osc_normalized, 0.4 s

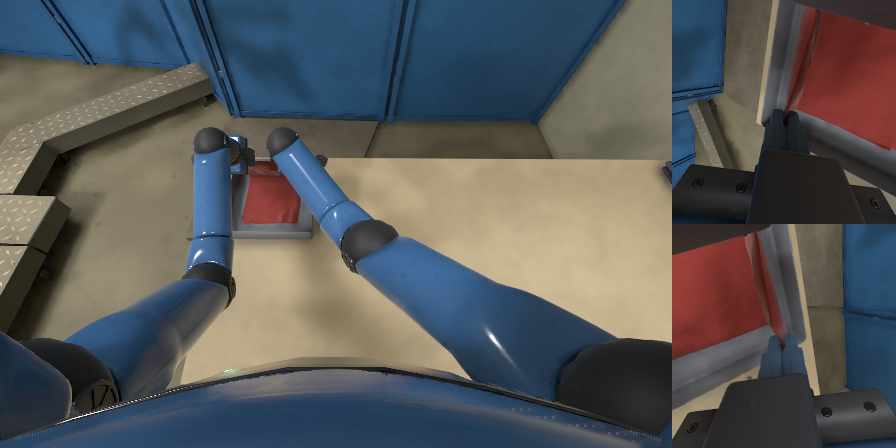R 704 131 943, 53 7 -85, 85 -3 52, 5. L 705 255 942, 53 -8 -85, -85 -1 -53, 4. Base. Head 0 60. Camera 97 0 1635, 50 0 -87, 0 -100 0

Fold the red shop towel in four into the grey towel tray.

[-0.173, 0.007, -0.173, 0.000, 0.106, 0.011, 0.88, -0.173, 0.011, -0.171, 0.012, 0.103, -0.001, 0.89, 0.000, 0.000, 0.000, 0.000, 0.000]
